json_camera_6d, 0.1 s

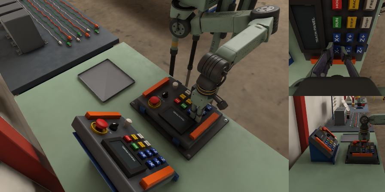R 213 72 759, 4 64 76, 76 -52 40, 19. Base. Camera 716, -3 -63 -77
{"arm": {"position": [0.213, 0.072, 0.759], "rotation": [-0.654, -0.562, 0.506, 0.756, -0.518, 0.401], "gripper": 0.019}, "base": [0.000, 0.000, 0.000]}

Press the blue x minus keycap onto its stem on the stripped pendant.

{"arm": {"position": [0.213, 0.081, 0.769], "rotation": [-0.648, -0.577, 0.497, 0.761, -0.518, 0.391], "gripper": 0.000}, "base": [0.000, 0.000, 0.000]}
